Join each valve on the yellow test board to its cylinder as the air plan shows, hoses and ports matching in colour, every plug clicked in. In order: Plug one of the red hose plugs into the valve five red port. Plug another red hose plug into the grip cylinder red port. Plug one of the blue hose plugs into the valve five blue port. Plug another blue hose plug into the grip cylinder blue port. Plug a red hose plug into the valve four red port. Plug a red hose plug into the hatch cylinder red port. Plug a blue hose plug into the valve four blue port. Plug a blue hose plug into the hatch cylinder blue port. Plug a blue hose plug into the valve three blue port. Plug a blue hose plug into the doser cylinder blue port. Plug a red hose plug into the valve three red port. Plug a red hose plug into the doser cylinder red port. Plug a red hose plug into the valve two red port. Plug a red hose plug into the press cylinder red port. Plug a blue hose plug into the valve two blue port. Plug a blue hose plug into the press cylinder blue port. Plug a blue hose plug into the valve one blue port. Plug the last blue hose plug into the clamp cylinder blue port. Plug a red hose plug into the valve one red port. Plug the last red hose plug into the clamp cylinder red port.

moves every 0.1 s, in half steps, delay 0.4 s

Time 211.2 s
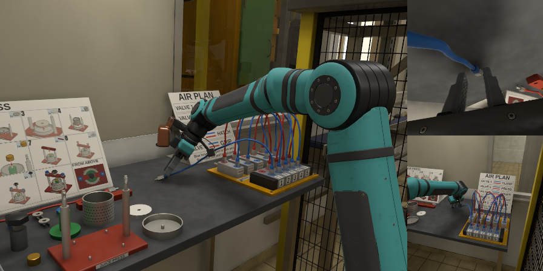C513 R472598514446584496508500400025

R500498498502500500475
hold
hold
hold
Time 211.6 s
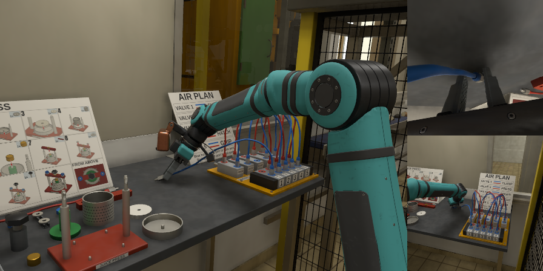C513 R472600514445583497505500400025

hold
hold
R502474498500500496500
R508448502499502490500
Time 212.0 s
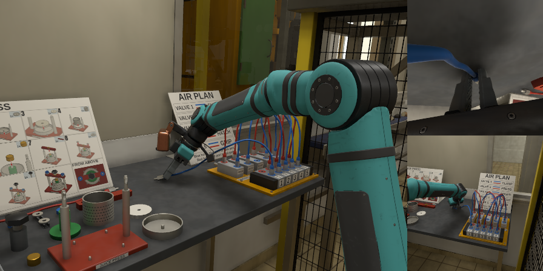C513 R472600514445583497505500400012

R521424511499504484500
R537416524499506478500
R553410536499506472500
R561408544497506470500
R567408545499506468500
R567410547498506468500
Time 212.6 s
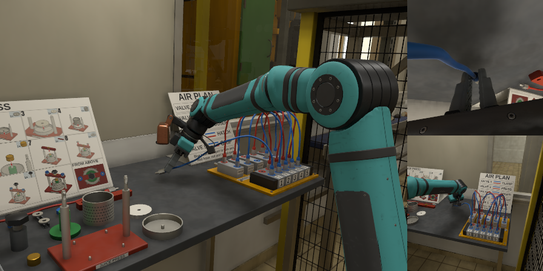C513 R474591515451587498504499400012

R568410546498508466500
R567410547498508466500
R567408548497506466500
R568410549499506466500
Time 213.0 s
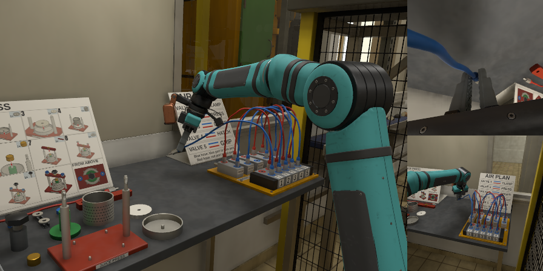C513 R485574524468595498499498400012

R575420554498508466500
R580432561498508464500
R586454571497508464500
R590478576496506462500
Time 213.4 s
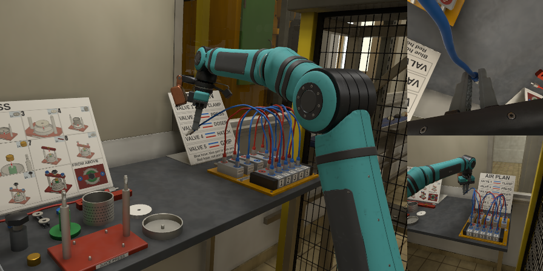C513 R498557533488599498494497400012

R587510575500508462500
R579538567501506462500
R559570550499508460500
R545592530496508460500
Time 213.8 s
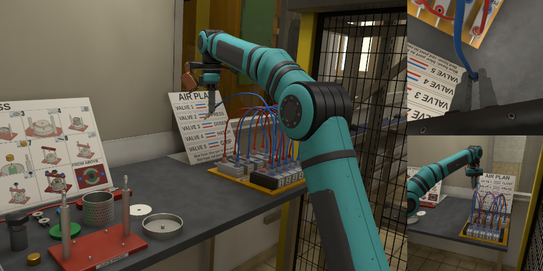C513 R513546545510599496488498401012

R545598503495508460500
R561588477497508462500
R581564454497506464500
R590546442497506466500
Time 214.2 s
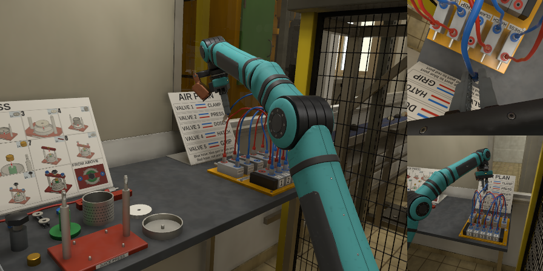C513 R526554557533594494483500401012

R585536442498506472500
R573534450499504476500
R555534462498502484500
R536532472500502490500
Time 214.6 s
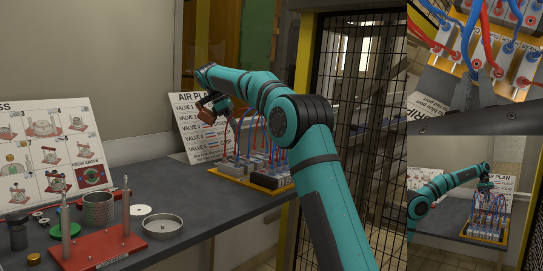C513 R538570553555583490478502402012

R519520485
hold
hold
hold
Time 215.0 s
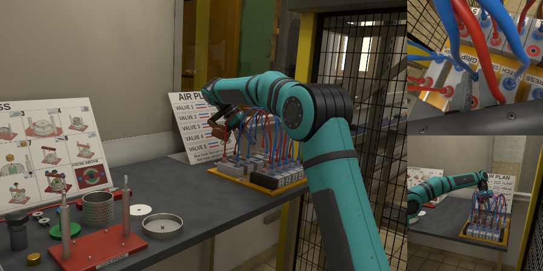C513 R551577545566574487476505403012

R501506496499500502500
R503512495499500504500
R503512495
R501508496
R499510496
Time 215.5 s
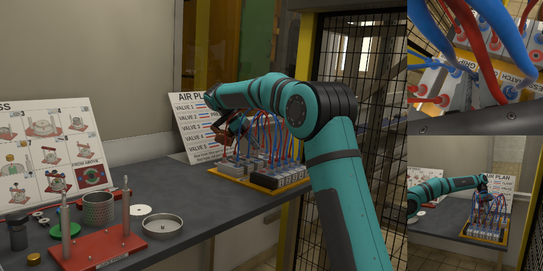C513 R553579544566574487475505403012

R500514498
R501510498
hold
hold
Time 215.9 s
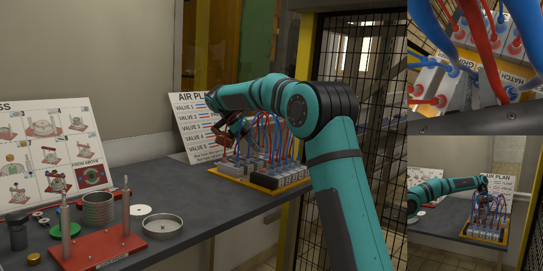C513 R553581543565575486475504403012

R501508498498500500500
R501512498496500499500
R501518498
R501518498
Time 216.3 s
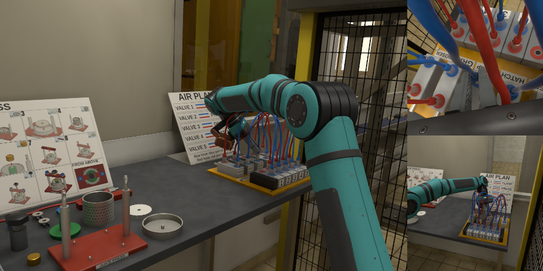C513 R553583543565575486475504403012

R501522498
R502524500
R502522500
R501514498
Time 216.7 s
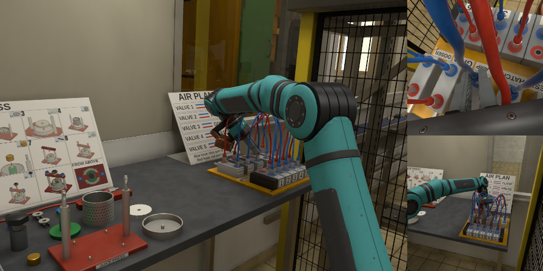C513 R553584543566574485475502403012

R503504497
R503496497
R503494497
hold
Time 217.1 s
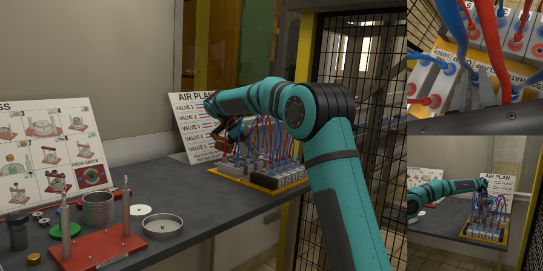C513 R553585543566574485475502403012

hold
R501494498502498499510
hold
hold
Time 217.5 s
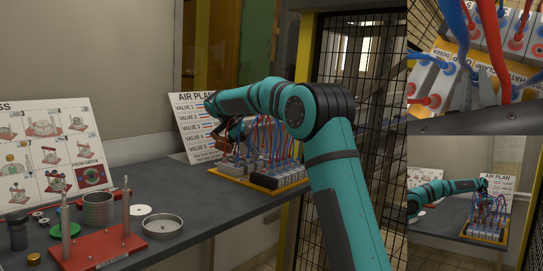C513 R553585543565574484475502403012

hold
R492486502
R478470512
R458454523500496502500
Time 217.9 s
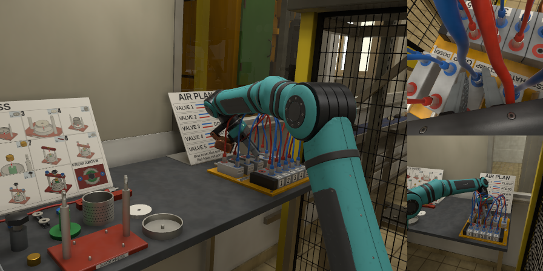C513 R553585544566574485476502403021

R440442534500492502500
R426438541499486502500
R417438548499480504500
R407444544499474504500
R400448531499470504500
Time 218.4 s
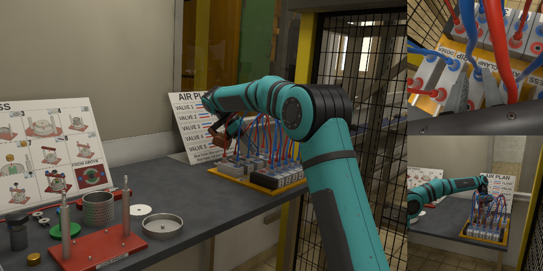C513 R548580547565574486477502403022

R396464503497468504500
R399484469498470504500
R403500442498470504500
R408506428498472504500
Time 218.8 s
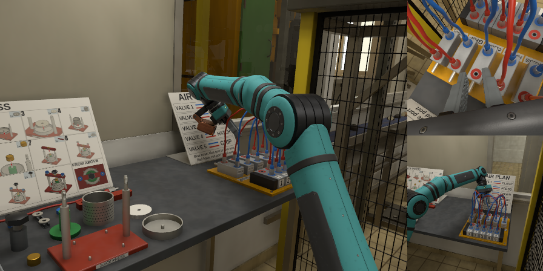C513 R532569555565576494490501401022

R409512423498472506500
R411514423497474506500
R410514420499474506500
R408516421499474506500
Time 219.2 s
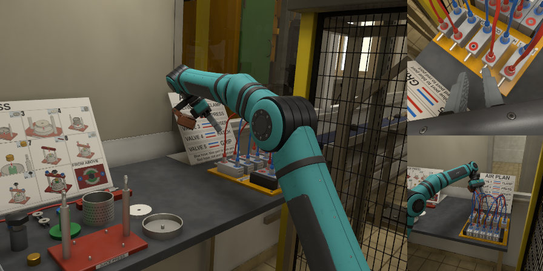C513 R513567550563578505510499400022

R409514421499474506500
R409514420496474505500
R409514421496474505500
R409514421497472507500
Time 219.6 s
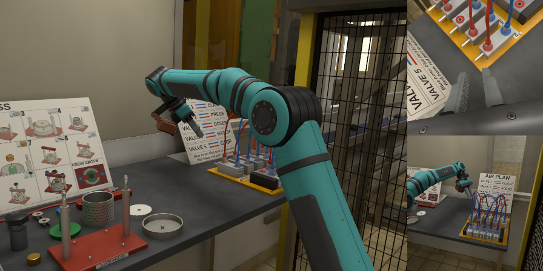C513 R496570536559579515527498404022

R411514420497472507500
R410512421499472506500
R409516421497474505500
R408516421497474505500
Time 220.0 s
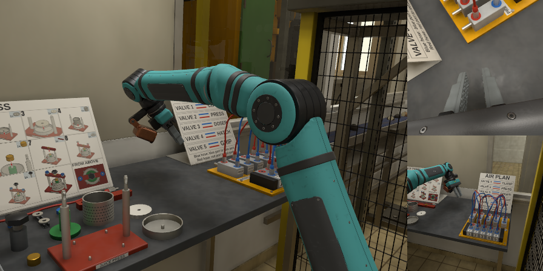C513 R478573521553581523543498410022

R409514420498474506500
R409514421498472506500
R412520422498472506500
R413526424497472506500
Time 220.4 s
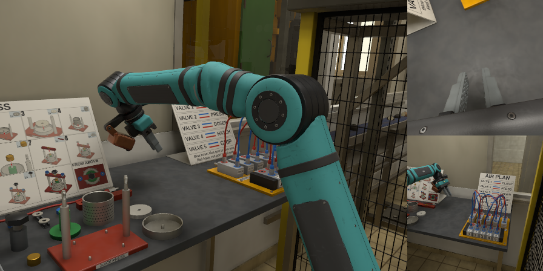C513 R461576507546583531559498419022

R419532431497474506500
R432538441497478506500
R450544456497484503500
R471544472497490502500
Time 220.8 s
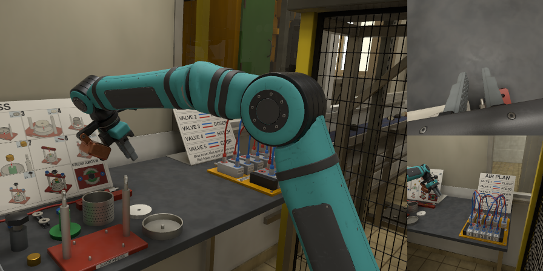C513 R444580492537585538572499431022

R485536486498494501500
hold
hold
hold
